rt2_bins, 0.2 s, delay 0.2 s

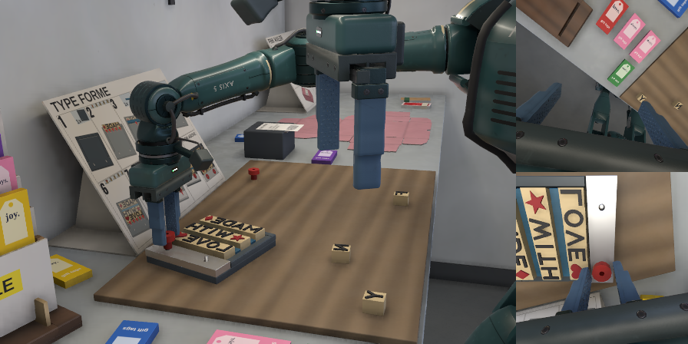R 598 -80 65, 0 0 -100, 33 94 0, 32. L 353 270 289, 0 0 -100, 18 -98 0, 110. Base. Camera 407 775 430, 5 -95 -30, -100 -4 -3

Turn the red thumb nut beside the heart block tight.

0 128 128 128 128 128 147 220 128 128 128 128 128 128 0 128 128 128
